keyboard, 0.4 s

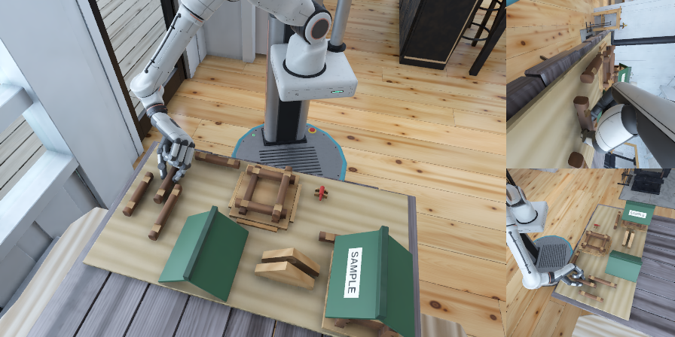R -264 836 659, -22 64 -74, 96 0 -29, 6, tips 22 46 176, 22 85 177, 9 62 102, -14 57 91, -30 56 82. Base. Camera 872, 0 77 64, 100 0 0

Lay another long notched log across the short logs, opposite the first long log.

> d1 r9 s1 x6 thumb 0 2 -1 index 0 -2 -1 middle 0 0 -5 ring 0 0 -5 little 1 1 -3
